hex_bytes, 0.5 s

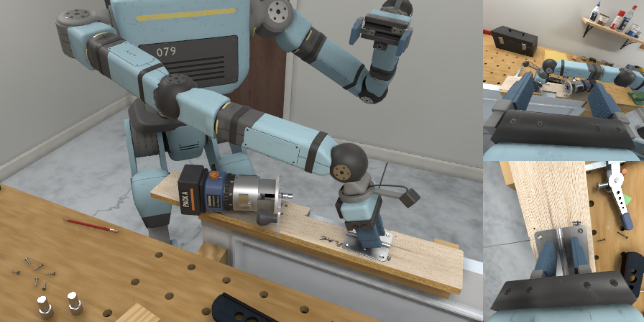R 265 577 622, 38 91 -19, -44 0 -90, 27. L 298 260 904, -49 14 -86, -87 -10 48, 94. Camera 1574, 0 54 84, 100 0 0

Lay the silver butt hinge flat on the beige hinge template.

89E81550383F8817C78F973195D9C39A076B5EF000
